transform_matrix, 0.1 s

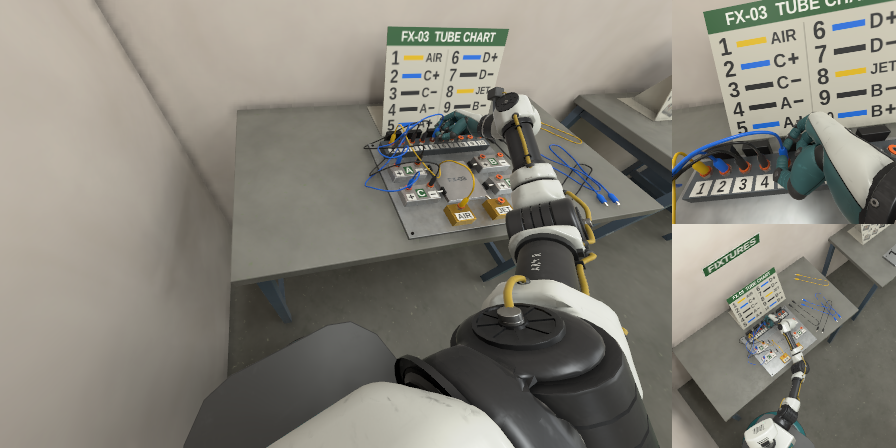R 558 -638 64, 41 57 -71, 82 -57 3, 2, tips 18 34 106, 18 57 108, 7 45 63, -10 43 56, -22 42 51. Base. Head -27 48. Camera 142 -42 487, 46 -30 -84, -45 -89 7
matrix: 0.391 0.822 0.414 0.558 0.596 -0.568 0.567 -0.638 0.702 0.025 -0.712 0.064; gripper: 0.002; thumb: 0.018 0.034 0.106; index: 0.018 0.057 0.108; middle: 0.007 0.045 0.063; ring: -0.010 0.043 0.056; little: -0.022 0.042 0.051
base: 0.000 0.000 0.000
head: -0.469 0.838

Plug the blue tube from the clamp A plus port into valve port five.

matrix: 0.390 0.824 0.410 0.557 0.599 -0.565 0.567 -0.637 0.700 0.024 -0.714 0.062; gripper: 0.000; thumb: 0.019 0.041 0.103; index: 0.019 0.051 0.105; middle: 0.007 0.045 0.062; ring: -0.010 0.043 0.055
